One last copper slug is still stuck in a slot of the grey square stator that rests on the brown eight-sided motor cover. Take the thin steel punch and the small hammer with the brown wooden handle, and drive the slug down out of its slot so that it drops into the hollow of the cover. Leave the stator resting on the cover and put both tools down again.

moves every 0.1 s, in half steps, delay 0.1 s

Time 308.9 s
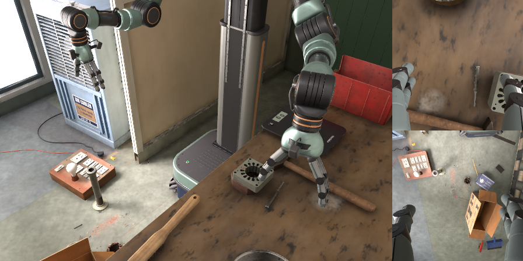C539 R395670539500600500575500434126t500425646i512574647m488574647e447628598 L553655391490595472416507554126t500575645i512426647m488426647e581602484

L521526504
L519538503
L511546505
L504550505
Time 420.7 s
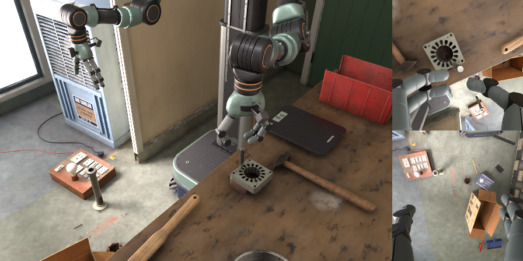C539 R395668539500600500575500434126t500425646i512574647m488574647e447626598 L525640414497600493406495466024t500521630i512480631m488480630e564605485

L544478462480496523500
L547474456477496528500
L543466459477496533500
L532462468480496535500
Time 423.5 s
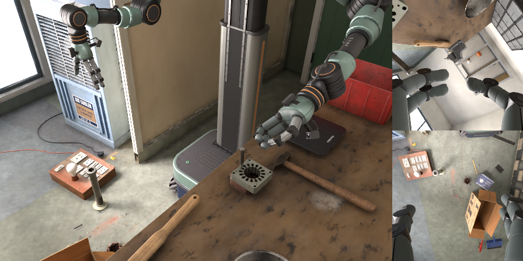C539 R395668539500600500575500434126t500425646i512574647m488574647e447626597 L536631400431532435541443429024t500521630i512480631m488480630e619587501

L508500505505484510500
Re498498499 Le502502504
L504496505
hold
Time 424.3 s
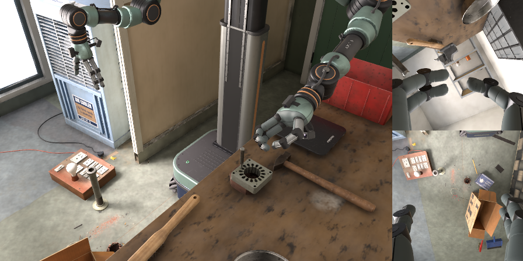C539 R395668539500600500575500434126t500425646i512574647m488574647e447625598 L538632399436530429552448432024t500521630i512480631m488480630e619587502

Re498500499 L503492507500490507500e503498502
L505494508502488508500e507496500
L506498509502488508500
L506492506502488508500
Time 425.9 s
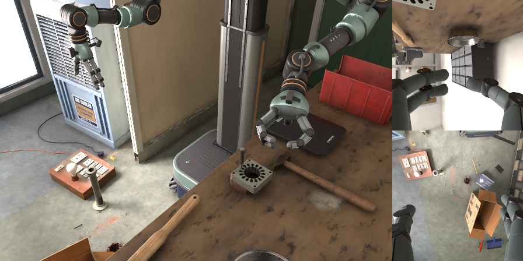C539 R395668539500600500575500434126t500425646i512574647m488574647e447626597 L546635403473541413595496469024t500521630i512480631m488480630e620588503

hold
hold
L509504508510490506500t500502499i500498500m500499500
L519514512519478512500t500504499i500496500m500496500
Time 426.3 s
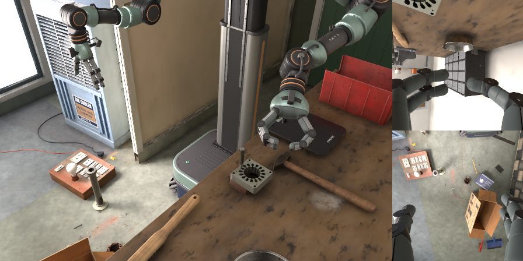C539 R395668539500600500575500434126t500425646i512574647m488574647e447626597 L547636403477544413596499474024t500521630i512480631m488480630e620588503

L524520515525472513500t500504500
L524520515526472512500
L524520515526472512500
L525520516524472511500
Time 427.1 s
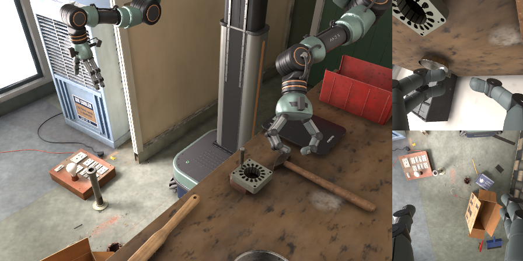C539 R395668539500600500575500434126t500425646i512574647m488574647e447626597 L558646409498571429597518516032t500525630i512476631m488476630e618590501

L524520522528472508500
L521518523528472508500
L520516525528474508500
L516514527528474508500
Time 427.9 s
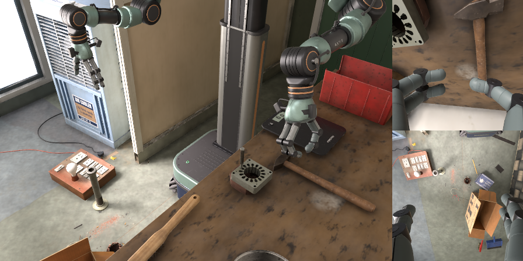C539 R395668539500600500575500434126t500425646i512574647m488574647e447626597 L565655419508593465581514557032t500525630i512476631m488476630e613593498

L502502534531478511500
L497500534530480512500
L497496531528482511500
L494494527525486509500
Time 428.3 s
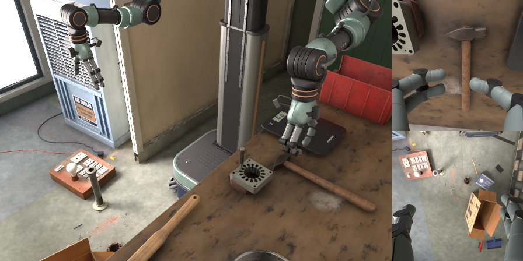C539 R395668539500600500575500434126t500425646i512574647m488574647e447626598 L565656426504599487570507571032t500525630i512476631m488476630e611594497

L493494522519490507500
L495496518513492506500
hold
hold
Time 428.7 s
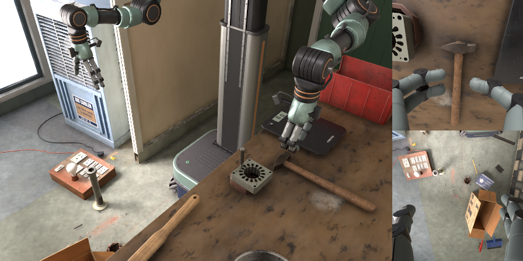C539 R395668539500600500575500434126t500425646i512574647m488574647e447626598 L563655430500600499565501576032t500525630i512476631m488476630e609594496

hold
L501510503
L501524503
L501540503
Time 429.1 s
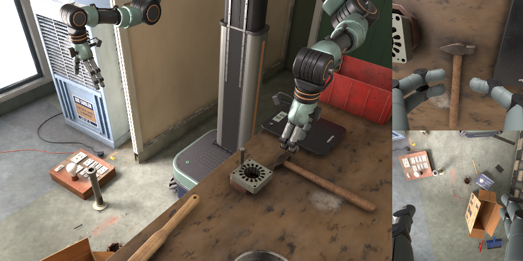C539 R395668539500600500575500434126t500425646i512574647m488574647e447626598 L564658430500600499565501576032t500525630i512476631m488476630e608596496

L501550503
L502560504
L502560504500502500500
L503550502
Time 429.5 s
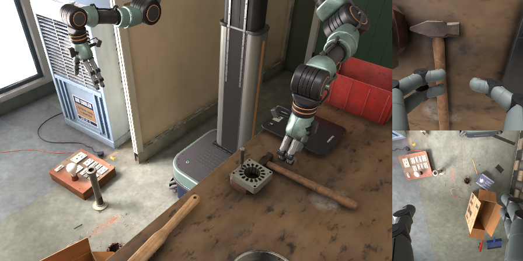C539 R395668539500600500575500434126t500425646i512574647m488574647e447626598 L564670430500600500565501576032t500525630i512476631m488476630e604603499

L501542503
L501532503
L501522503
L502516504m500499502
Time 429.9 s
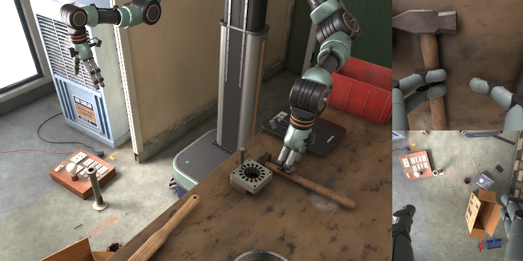C539 R395668539500600500575500434126t500425646i512574647m488574647e447625598 L564676429499600499565502576031t500525630i512477629m488477629e601607500

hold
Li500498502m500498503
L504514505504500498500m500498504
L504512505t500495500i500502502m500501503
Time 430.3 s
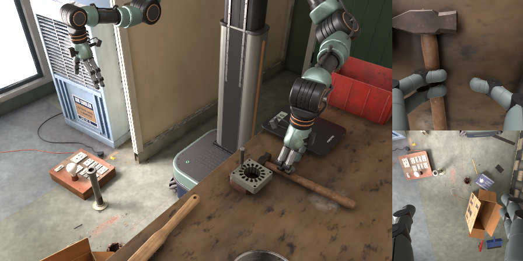C539 R395668539500600500575500434126t500425646i512574647m488574647e447625597 L564676429499600498566503575030t500525630i512478629m488478628e601607500

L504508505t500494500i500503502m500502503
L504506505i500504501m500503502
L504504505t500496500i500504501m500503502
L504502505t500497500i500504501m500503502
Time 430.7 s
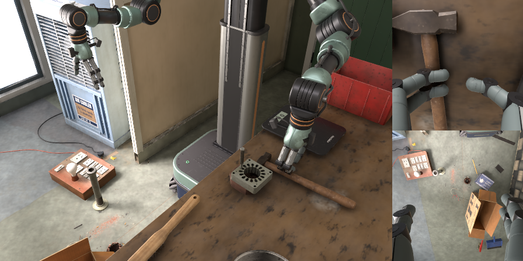C539 R395668539500600500575500434126t500425646i512574647m488574647e446626597 L564676429499600498566502575021t500520630i512482630m488481629e601607500

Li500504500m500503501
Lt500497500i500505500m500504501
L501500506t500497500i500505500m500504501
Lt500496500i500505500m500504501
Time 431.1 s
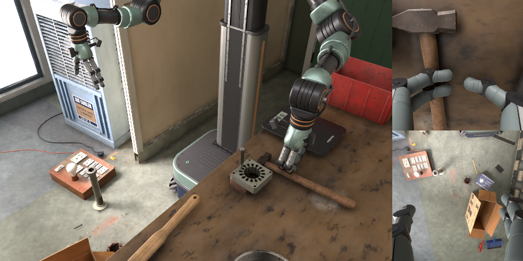C539 R395668539500600500575500434126t500425646i512574647m488574647e447626597 L564676429500600499566501575014t500517630i512486630m488485630e601607500

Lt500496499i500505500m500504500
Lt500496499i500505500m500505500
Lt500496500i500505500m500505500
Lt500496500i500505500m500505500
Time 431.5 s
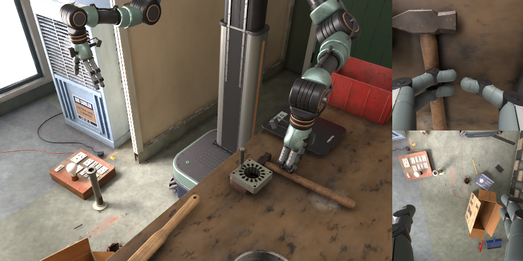C539 R395668539500600500575500434126t500425646i512574647m488574647e447626597 L564676429500600499566501576004t500512629i512492631m488489631e601607500

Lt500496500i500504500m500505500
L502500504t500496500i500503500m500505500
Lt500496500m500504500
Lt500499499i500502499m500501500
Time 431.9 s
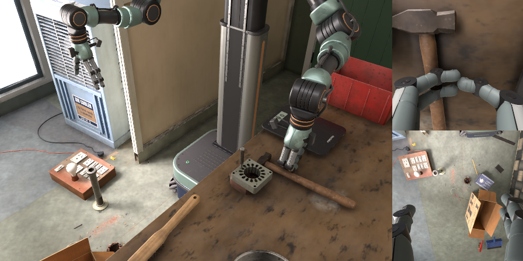C539 R395668539500600500575500434126t500425646i512574647m488574647e447626597 L564676430500600499566501576000t500508630i512495631m488494630e601607500

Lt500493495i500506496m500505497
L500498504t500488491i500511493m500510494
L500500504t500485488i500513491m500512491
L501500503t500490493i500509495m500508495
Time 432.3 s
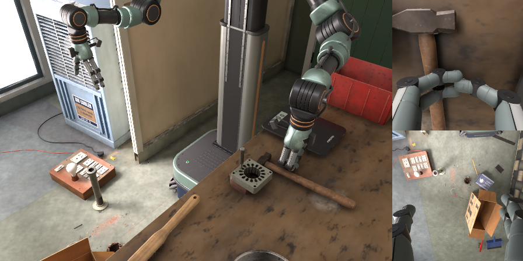C539 R395668539500600500575500434126t500425646i512574647m488574647e447626597 L564676430500600500566500576000t500503626i512499628m488498628e601607500

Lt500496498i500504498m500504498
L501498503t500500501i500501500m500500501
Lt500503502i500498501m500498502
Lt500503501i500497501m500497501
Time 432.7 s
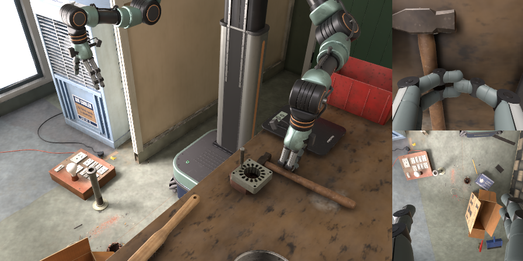C539 R395668539500600500575500434126t500425646i512574647m488574647e447626598 L564676430500600500566500576000t500504628i512498629m488498629e601607500

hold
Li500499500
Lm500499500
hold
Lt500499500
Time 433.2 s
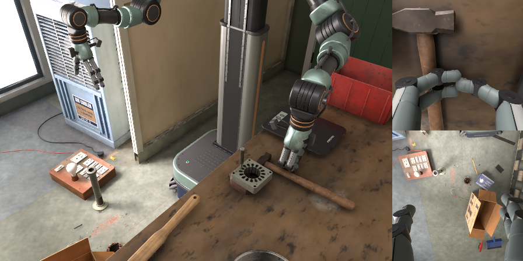C539 R395668539500600500575500434126t500425646i512574647m488574647e447626597 L564677430500600500565500576000t500506628i512496630m488496629e601607500

Lm500500501
L501496503
L501488503t500505501i500496501m500495501
L502478501t500514502i500487501m500487501
L505468496t500519502i500479501m500479501
L505464489500498500500t500517502i500482500m500482500
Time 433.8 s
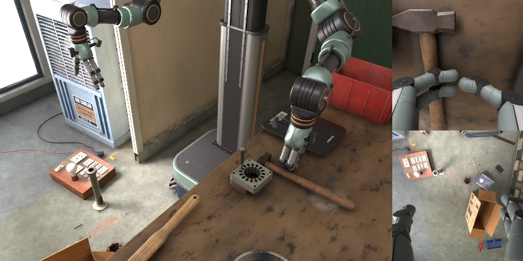C539 R395668539500600500575500434126t500425646i512574647m488574647e447626597 L564674429500600500566500576007t500513630i512490631m488489631e602606500

L500470474i500488500
L496484466500496500500t500505500
L492494464
L493498470500496500500
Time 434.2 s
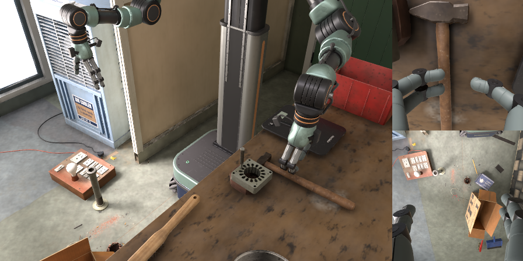C539 R395668539500600500575500434126t500425646i512574647m488574647e447626597 L564670423500600500564500577035t500527630i512475631m488474630e597605496

L495498478t500500499
L498498484
L500496493
hold
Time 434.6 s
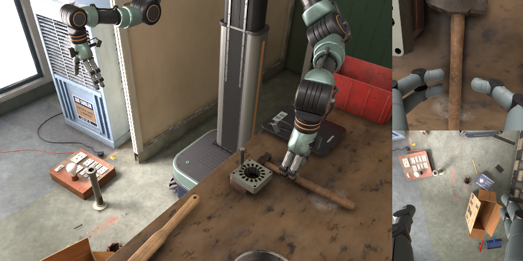C539 R395668539500600500575500434126t500425646i512574647m488574647e447626598 L564670419500600500563500578036t500527629i512474631m488474630e593606493

hold
hold
L501506503
L501518503
L498526503
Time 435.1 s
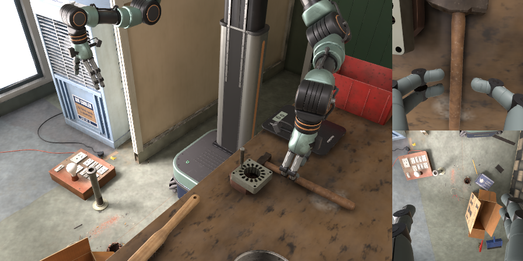C539 R395668539500600500575500434126t500425646i512574647m488574647e447626598 L564670418500600500563500578036t500527629i512474631m488474630e592606493

L498528503
L501524503
L501518503
hold
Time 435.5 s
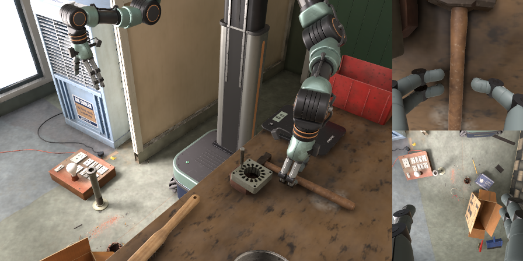C539 R395668539500600500575500434126t500425646i512574647m488574647e447626598 L564676418500600500563500578036t500527629i512474631m488474630e589608494

hold
L501498503
hold
Lt500496500i500505500m500504500
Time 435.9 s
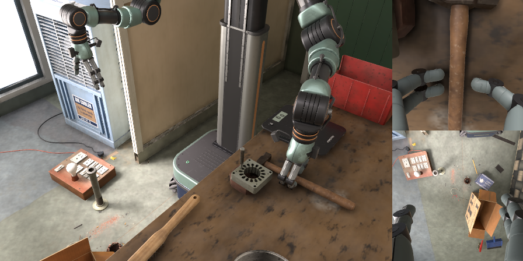C539 R395668539500600500575500434126t500425646i512574647m488574647e447626598 L564677418500600500563500578036t500527629i512474631m488474630e589608494

L501496503t500495500m500505500
Li500505500
Lt500497500i500505500m500505500
Lt500498500i500505500m500505500
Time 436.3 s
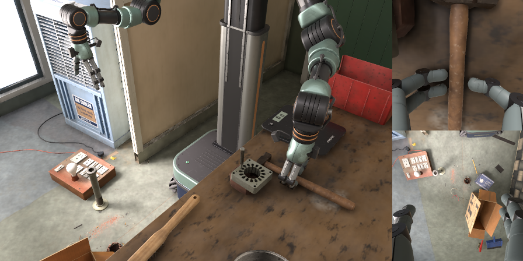C539 R395668539500600500575500434126t500425646i512574647m488574647e447626598 L564677418500600500563500578027t500523629i512479631m488478630e589608494

Lt500498500i500505500m500505500
Lt500497500i500505500m500505500
Lt500496500i500506500m500505500
Lt500496500i500506499m500505500
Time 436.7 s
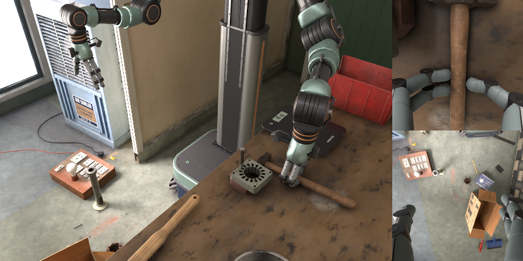C539 R395668539500600500575500434126t500425646i512574647m488574647e447626598 L564677418500600500563500578017t500519630i512485631m488485630e589608494

Lt500499500i500501499m500505500
Li500501499m500501500
Lt500494496i500506497m500504497
Lt500487492i500511494m500509494
Lt500482489i500515492m500513492
Lt500484490
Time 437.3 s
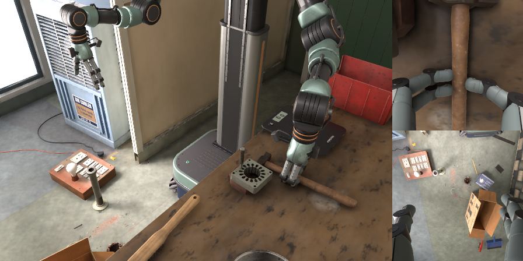C539 R395668539500600500575500434126t500425646i512574647m488574647e447626598 L564677418500600500563500578013t500518629i512487630m488487630e589608494

Lt500483490i500515493m500514493
hold
Lt500483489i500515492
Lm500514492
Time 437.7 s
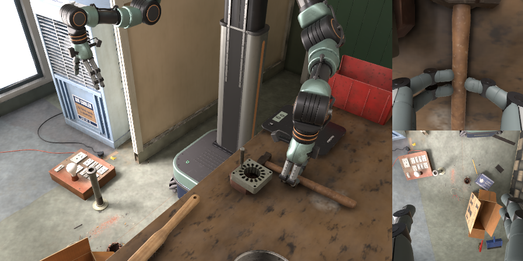C539 R395668539500600500575500434126t500425646i512574647m488574647e447626598 L564677418500600500563500578012t500517630i512488631m488488630e589608494

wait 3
L506498506
L512498508
L522498510
L527498510
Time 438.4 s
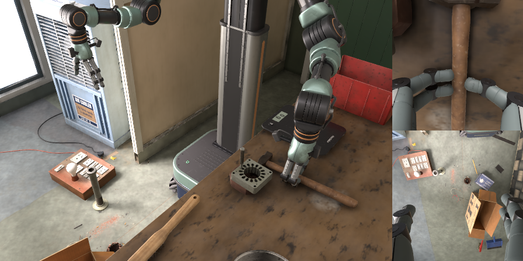C539 R395668539500600500575500434126t500425646i512574647m488574647e447626598 L566677419500600500563500578012t500517630i512488631m488488630e591608494

L528498511
L522498510
L518498509
L513498506
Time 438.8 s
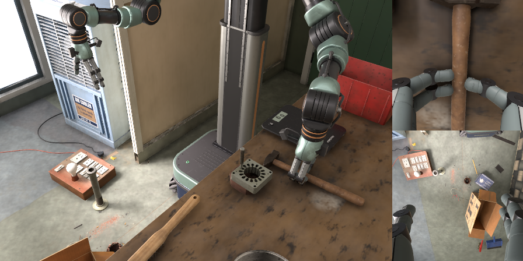C539 R395668539500600500575500434126t500425646i512574647m488574647e447626598 L570677421500600500563500578012t500517630i512488631m488488630e596606496

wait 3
Lt500491495i500508496m500507496
Lt500500499i500501500m500501500
Lt500502500i500499500m500499500
Lt500503500i500497500m500497500
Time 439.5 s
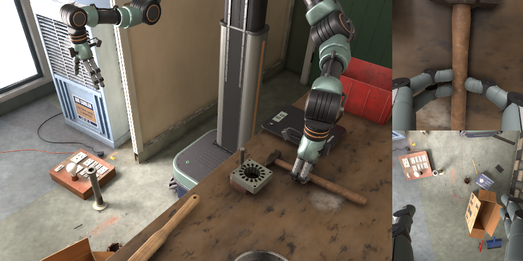C539 R395668539500600500575500434126t500425646i512574647m488574647e447626597 L571677421500600500563500578014t500519629i512487631m488487631e596606496

Lt500504500i500496500m500496500
Lt500507500i500490500m500490500
Lt500507501i500489500m500490500
Lt500504500i500492500
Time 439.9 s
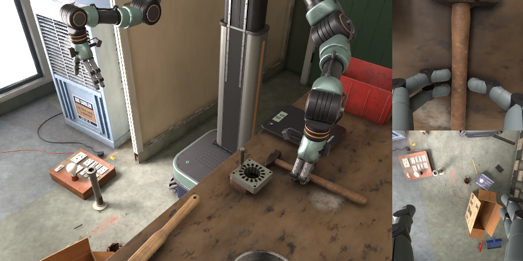C539 R395668539500600500575500434126t500425646i512574647m488574647e447626597 L571677421500600500563500578028t500525630i512479631m488479631e596606496

Lt500501500
hold
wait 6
L493496515500496500500
L482494524500494500500
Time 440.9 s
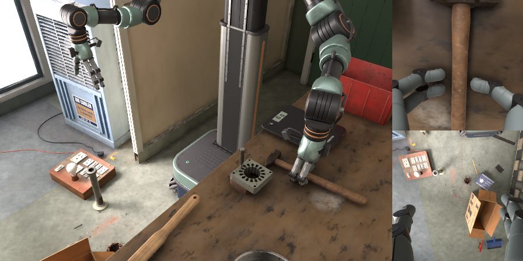C539 R395668539500600500575500434126t500425646i512574647m488574647e447626598 L571677421500600500563500578033t500526630i512475631m488475631e597606496

L468496534500494500500
L459496538
L457498537
L463498531
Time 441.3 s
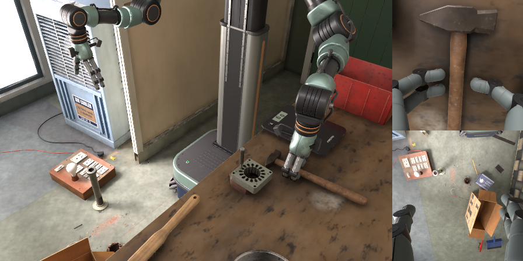C539 R395668539500600500575500434126t500425646i512574647m488574647e447626598 L564677427500600500560500580033t500526630i512475631m488475631e598608499

L470498524
L479498518
L490498512
hold
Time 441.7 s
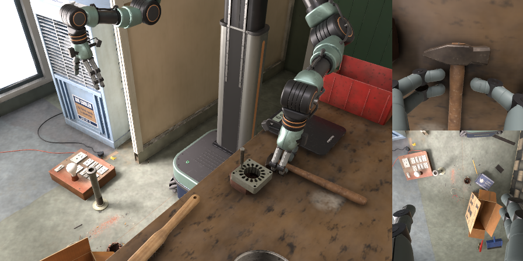C539 R395668539500600500575500434126t500425646i512574647m488574647e447626597 L559677431500600500560500580033t500526630i512475631m488475631e598610501

hold
hold
L499498502
L499500502
hold
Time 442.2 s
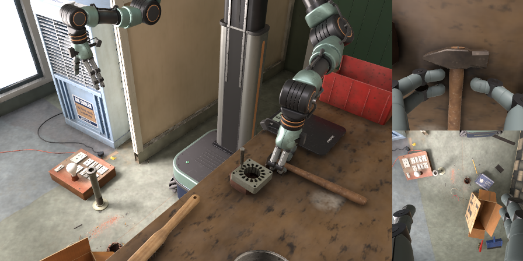C539 R395668539500600500575500434126t500425646i512574647m488574647e447626597 L559678431500600500560500580033t500526630i512475631m488475631e597610501

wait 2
Lt500493500i500506500m500505500
hold
Lm500505500
Li500506500m500505500
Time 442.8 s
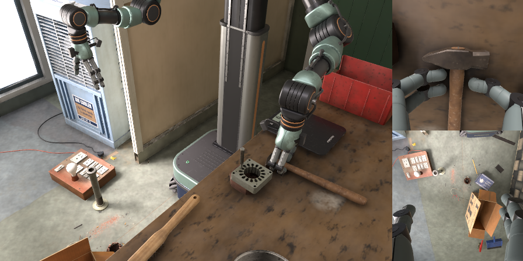C539 R395668539500600500575500434126t500425646i512574647m488574647e447626597 L559678431500600500560500580024t500521630i512480631m488479631e597610501

Li500506500m500505500
Lt500498500m500505500
Lt500497500i500500499m500505500
Lt500496500m500505500
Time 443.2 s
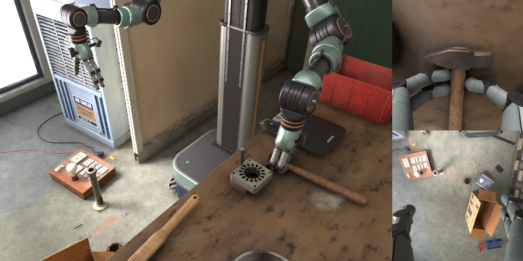C539 R395668539500600500575500434126t500425646i512574647m488574647e447626597 L559678431500600500560500580018t500519630i512484631m488484631e597610501

Lt500501499i500502499m500501500
Lt500495496i500507497m500505497
L501500503t500488492i500513495m500510494
Lt500484489i500515492m500514491
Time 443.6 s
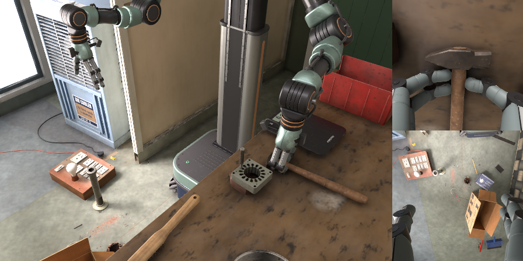C539 R395668539500600500575500434126t500425646i512574647m488574647e447626597 L559678431500600500560500580014t500517629i512486630m488486630e597610501

L500500504t500485491i500513493m500512493
Lt500484491i500514493m500513493
hold
L499502502
hold
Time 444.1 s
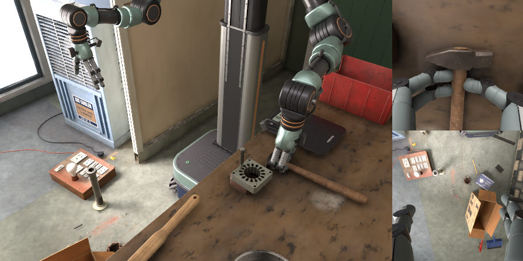C539 R395668539500600500575500434126t500425646i512574647m488574647e447626597 L559678432500600500560500580011t500516628i512487630m488487630e597610501

L501500503
hold
hold
hold
L501502503
